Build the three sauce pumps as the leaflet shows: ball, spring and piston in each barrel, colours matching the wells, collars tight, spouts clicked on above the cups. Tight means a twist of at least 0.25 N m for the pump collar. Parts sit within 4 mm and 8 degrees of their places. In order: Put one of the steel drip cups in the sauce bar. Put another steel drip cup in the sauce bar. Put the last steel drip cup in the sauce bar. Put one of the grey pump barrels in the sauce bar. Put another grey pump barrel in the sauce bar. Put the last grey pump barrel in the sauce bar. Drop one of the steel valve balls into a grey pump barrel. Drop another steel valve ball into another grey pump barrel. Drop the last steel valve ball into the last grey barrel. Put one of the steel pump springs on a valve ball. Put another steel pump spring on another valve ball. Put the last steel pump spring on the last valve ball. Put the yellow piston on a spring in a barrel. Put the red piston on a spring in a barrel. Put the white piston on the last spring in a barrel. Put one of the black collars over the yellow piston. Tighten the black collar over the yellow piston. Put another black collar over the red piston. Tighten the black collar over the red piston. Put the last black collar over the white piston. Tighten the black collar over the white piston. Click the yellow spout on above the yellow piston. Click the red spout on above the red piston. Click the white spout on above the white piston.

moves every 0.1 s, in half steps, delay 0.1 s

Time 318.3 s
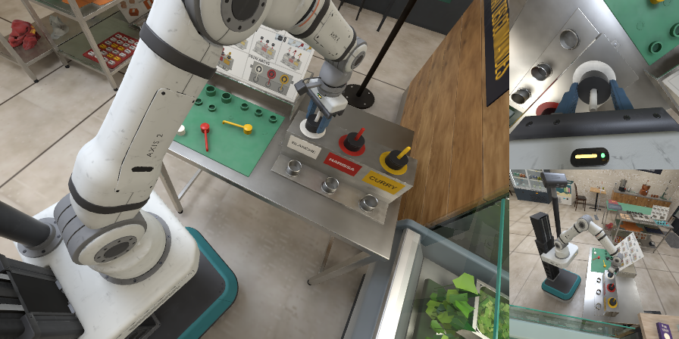C558 R556635375500600499459501591050e493529324

R497504503502548501500
R497504503502582501500
R497504503502604501500
R497504503503618499500
R497504503503620499500
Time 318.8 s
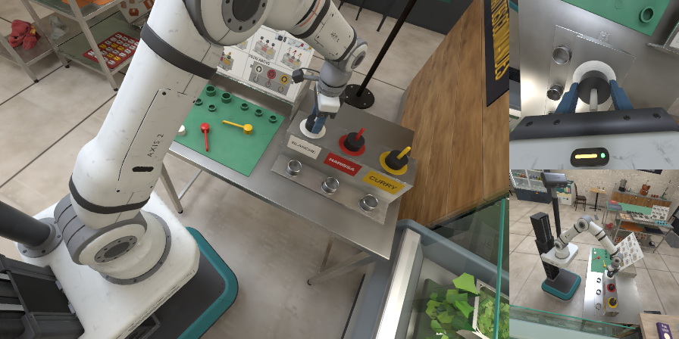C558 R556635375500600499527501596050e493529325

R497504501503620499500
R497504501503620499500
R497504501503620499500
R497504501503620499500
R497504501501622498500
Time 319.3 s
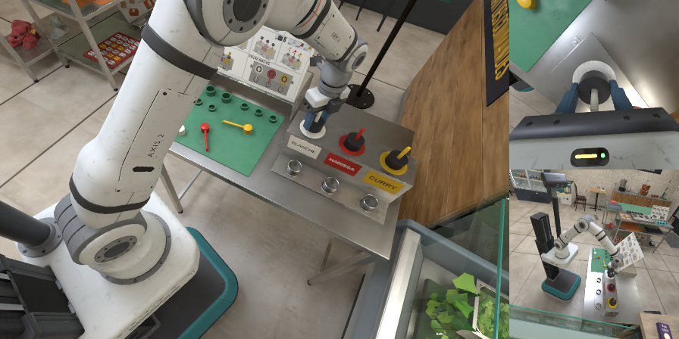C558 R556635375499600500596501527050e493529325

R497504501501622498500
R497504501501620498500
R497504501501620498500
R497504501501620498500
R497504501501622498500
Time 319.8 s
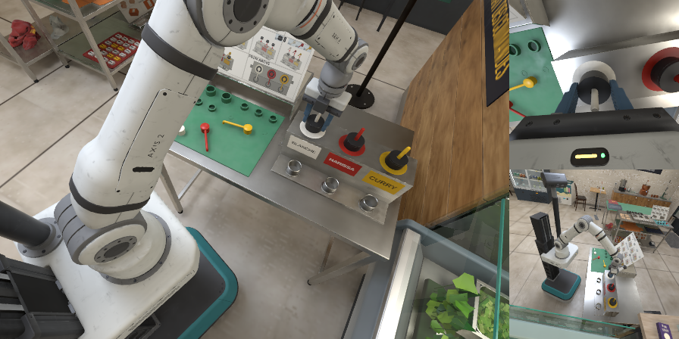C558 R556635375499600500572501431050e493529324

R497504501499622497500
R497504501499620497500
R497504501498620499500
R497504501500620500500
R497504501500620500500
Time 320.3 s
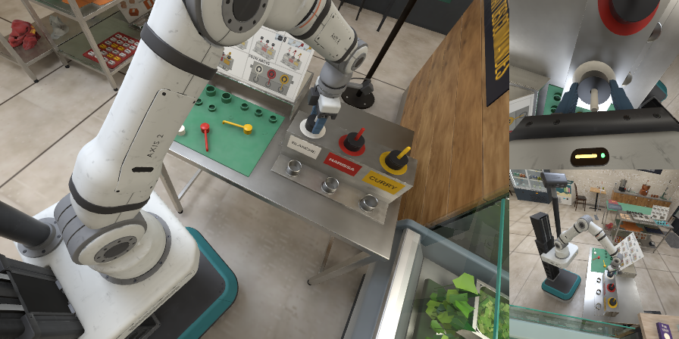C558 R556635375500600501477501403050e493529324

R497504501500620500500
R497504503500622500500
R497504503500622500500
R497504503500620500500
R497504503500620500500
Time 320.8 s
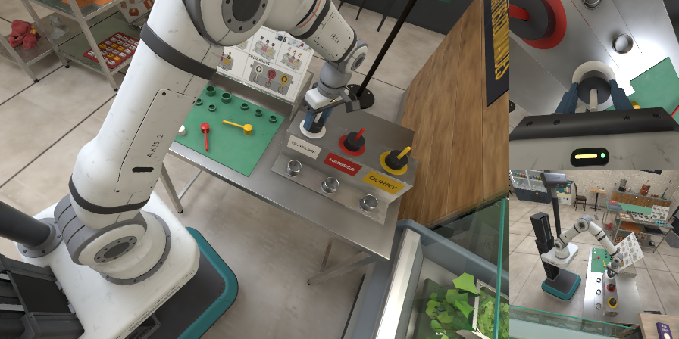C558 R556635375500600500405500470050e493529324

R497504503500620500500
R497504503500618500500
R497504503500598500500
R497504503500572500500
R497504503500540500500
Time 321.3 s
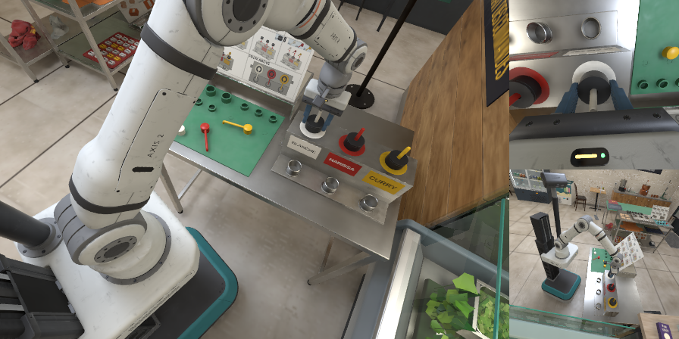C558 R556635375500600500416500555050e493529324

hold
R497502503500504500500
hold
hold
R500500500
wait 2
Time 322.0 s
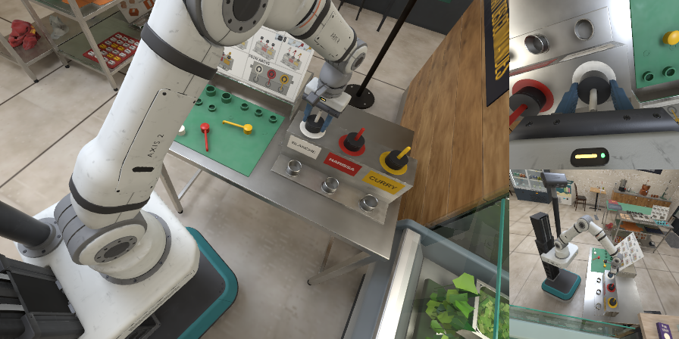C558 R556635375500600500420500561050e493529324

hold
R500500500500500500511
hold
hold
hold
R499500502500492500500
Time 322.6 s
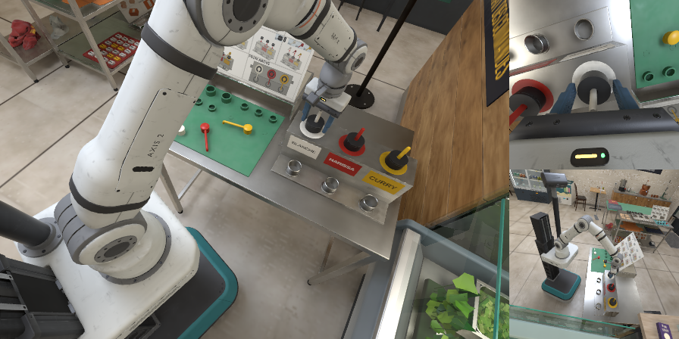C558 R556635375500600500420500561061e493529324

R497502501500470500500
R497502501500442500500
R498500499500412500500
R500500500500392500500
R500500500500382500500
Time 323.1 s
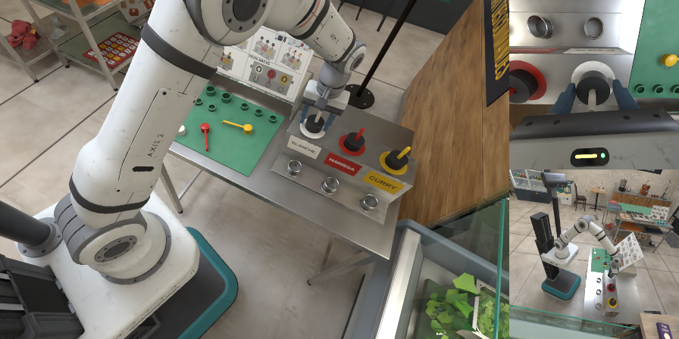C558 R556636375500600500402500519061e493529325

R500500500500380500500
R500500500500380500500
R500500500500382500500
R500500500500382500500
R500498500500380500500
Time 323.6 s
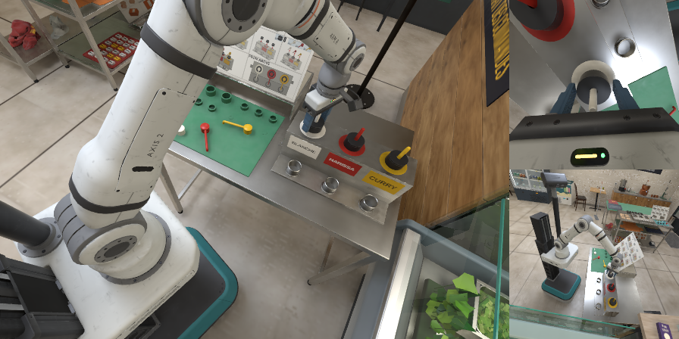C558 R556636375500600500433500425061e493529324

R500498500500380500500
R500500500498380499500
R500500500498382499500
R500500500499382502500
R500500500499380502500
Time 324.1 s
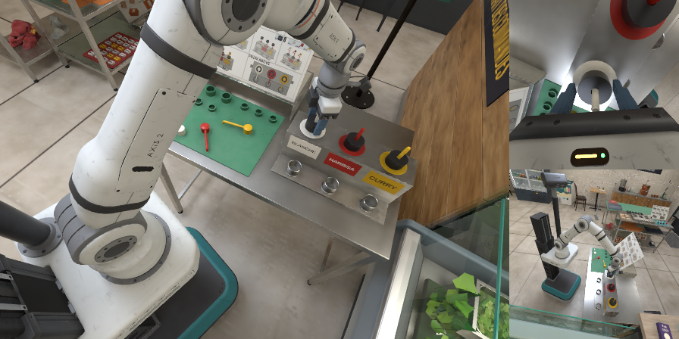C558 R556636375500600500530500405061e493529325

R500500500500380500500
R498500499500380500500
R498498499500382500500
R500500500500382500500
R500500500500380500500
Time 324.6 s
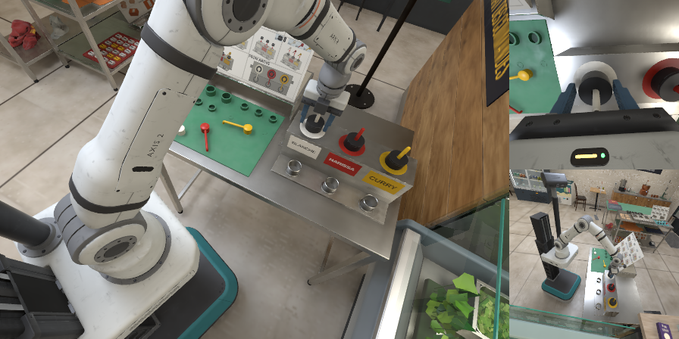C558 R556636375500600500597501477061e493529325

R500500500498380499500
R500498500498390499500
R500498500500412500500
R501500498500438500460
R501500498500468500460
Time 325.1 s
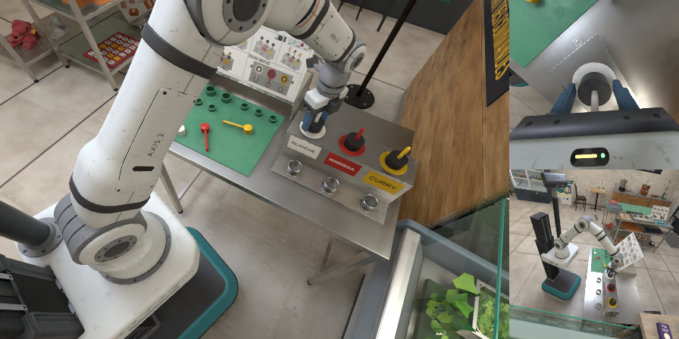C558 R556636375500600500578500563061e493529325

R498500499500490500460
R497500501500500500490
R497500501500510500490
R497500501500530500490
R497500501500558500500
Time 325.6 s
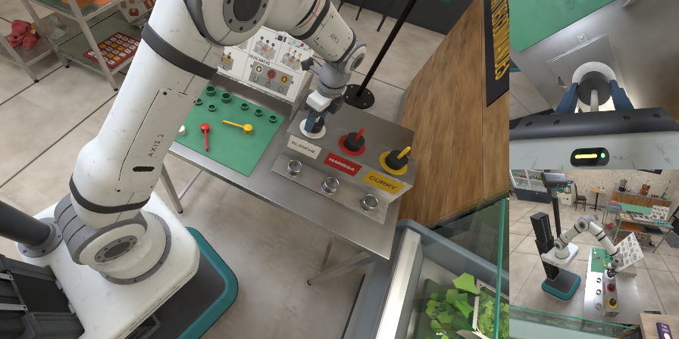C558 R556636375500600500575500566051e493529325

R497500501502588501500
R497500501503610499500
R497500501501620498500
R497500501501622498500
R497500501501622498500
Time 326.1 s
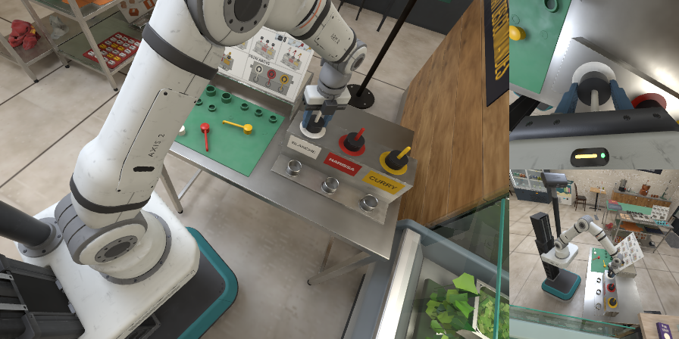C558 R556636375500600500600500490051e493529325

R497500501501622498500
R496500500501622498500
R496500500500622500500
R496500500500622500500
R496500500500620500500
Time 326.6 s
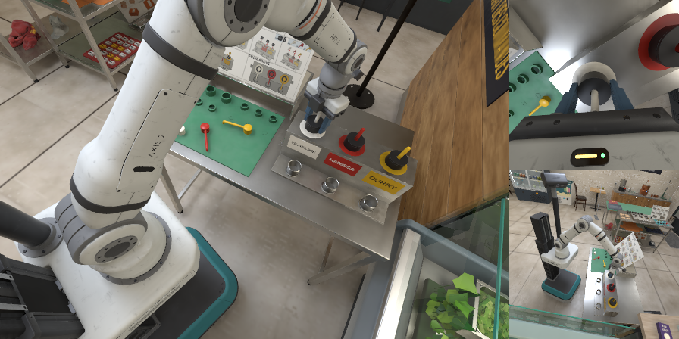C558 R556636375500600500542500409051e493529325

R496500500500620500500
R495500502500622500500
R495500502500622500500
R495500502500622500500
R497500503500622500500
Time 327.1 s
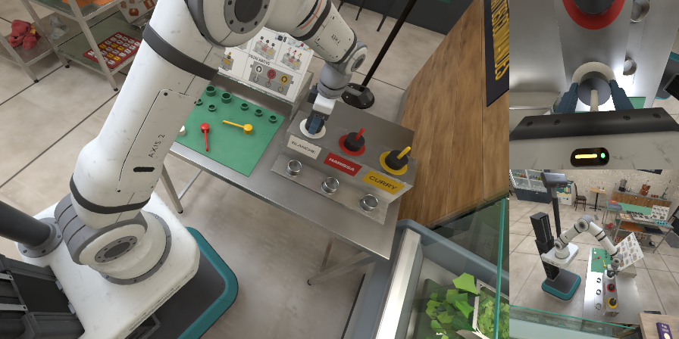C558 R556636375500600500444500417051e494529325

R497500503500622500500
R497500503501622498500
R497500503501620498500
R497500503500620500500
R497498503501614498500
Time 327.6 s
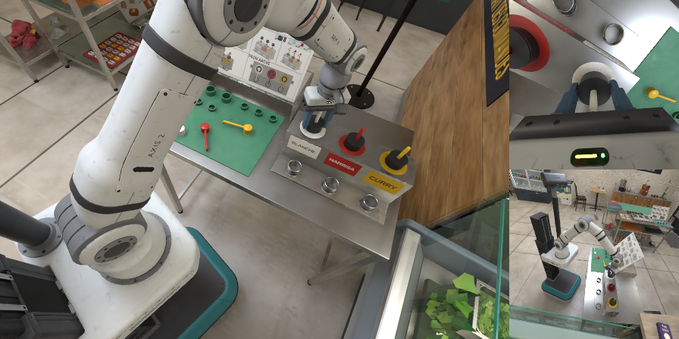C558 R556636375500600500400500506051e494529325

R498498504501592498500
R498498504501564498500
R498498504501534498500
hold
hold
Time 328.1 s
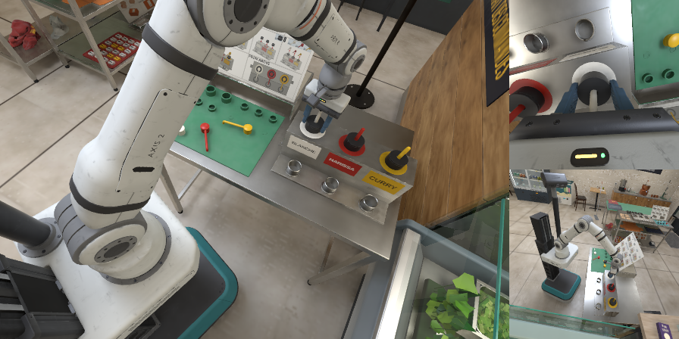C558 R556636375500600500420500560051e493529324

R500500500500500500500
hold
hold
hold
R500500500500500500510
hold
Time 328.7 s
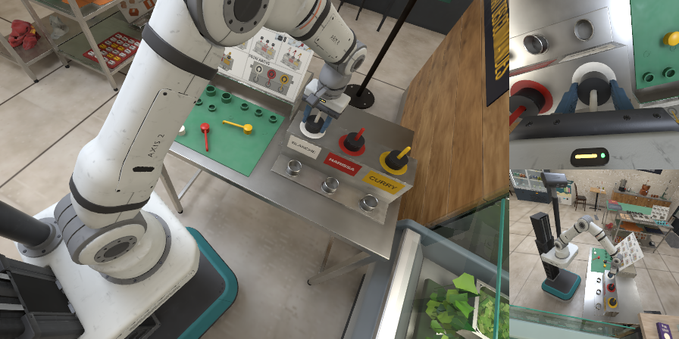C558 R556636375499600500420499560051e494529324

hold
hold
hold
R499498502500486500500
R499498502501464498500
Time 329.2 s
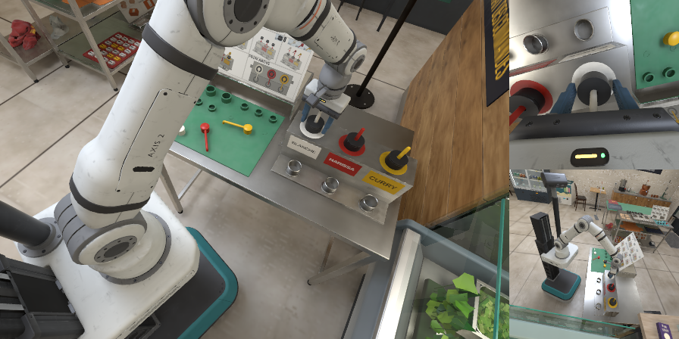C558 R556636375499600500418499558061e494529325

R499498502501434498500
R497500501500406500500
R499500502500388500500
R500500500500380500500
R500498500500380500500
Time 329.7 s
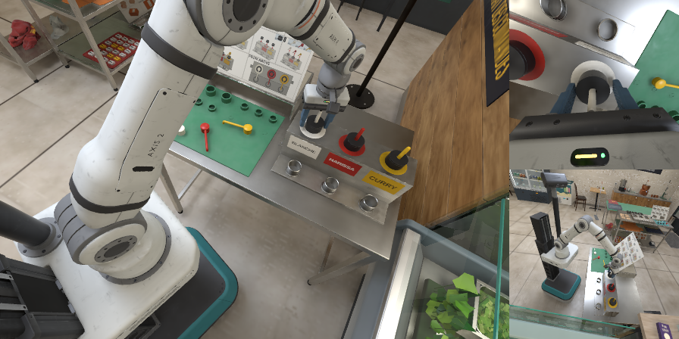C558 R556636375500600501402500482061e493529324

R500500500498380499500
R500500500498380499500
R500500500500380500500
R501498498499382502500
R500500500500382500500
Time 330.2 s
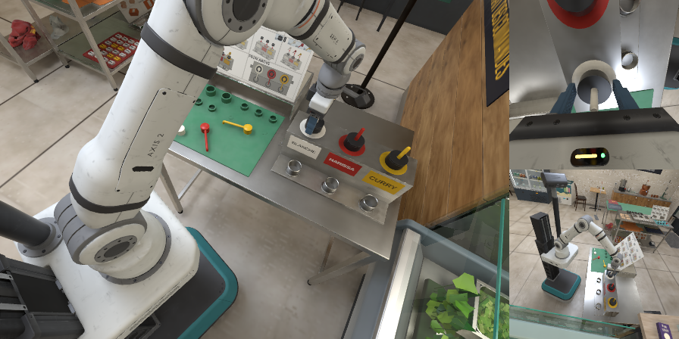C558 R556636375500600500465500406061e493529325

R500500500500382500500
R498500499500380500500
R500498500498380499500
R500500500498380499500
R500500500500382500500
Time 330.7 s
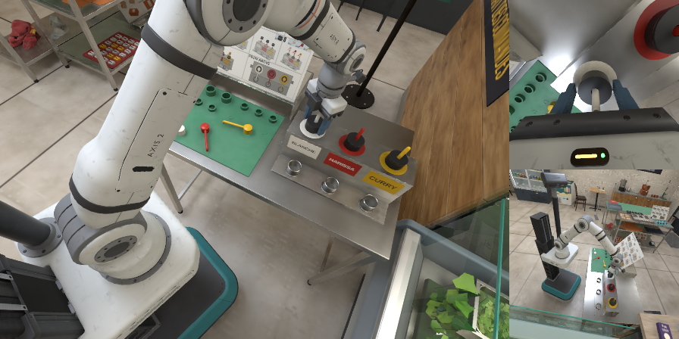C558 R556636375500600500563500422061e493529325

R501500498500382500500
R500500500500380500500
R500498500498380499500
R500500500498380499500
R500500500500382500500
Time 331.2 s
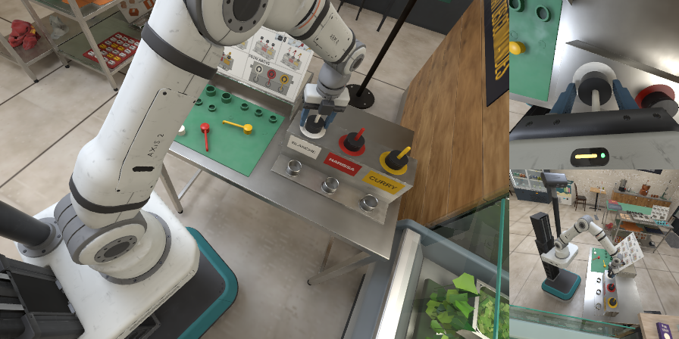C558 R556636375500600500599500515061e493529325

R498500499500396500500
R498498499500418500460
R500498500500448500460
R500500500500476500460
R500500500500494500460
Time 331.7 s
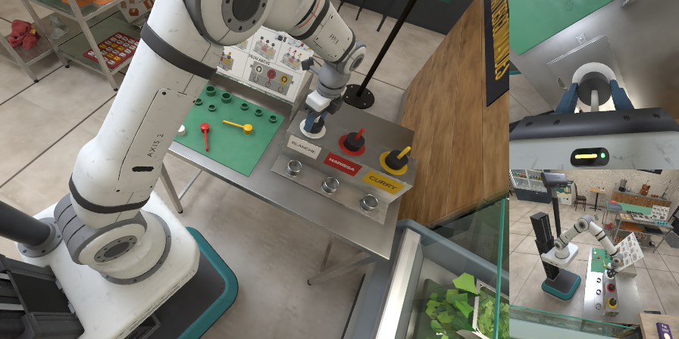C558 R556636375500600500572500569051e493529325

R500500500500500500490
R500500500500516500490
R500500500500538500490
R500500500500568500500
R500500500500596500500
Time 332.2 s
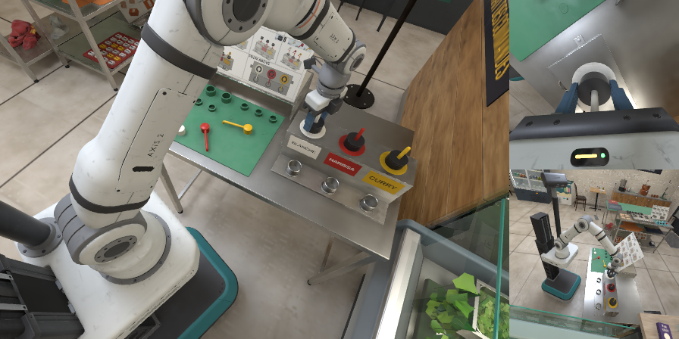C558 R556636375500600500587500550050e493529325

R498500499500612500500
R498500499500618500500
R498500499500620500500
R496500498500620500500
R496500498500620500500
